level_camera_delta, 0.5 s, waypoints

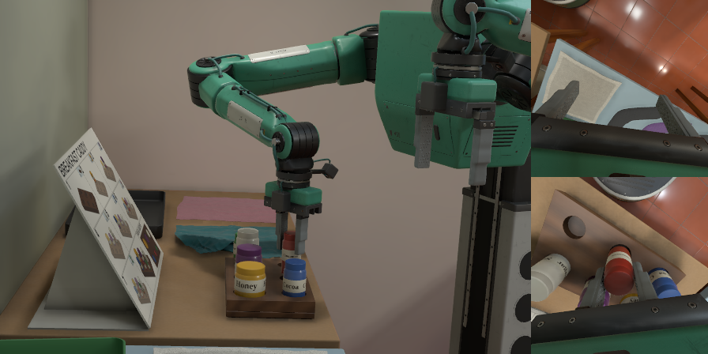R 69 444 1585, 1 100 1, 72 0 -69, 37. L 254 191 1102, 0 100 0, 42 0 -91, 110. Base. Camera 547, 1 19 98, 100 -4 0

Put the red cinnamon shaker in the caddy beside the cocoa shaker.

R500522498500500500496 L500500500 B500500500
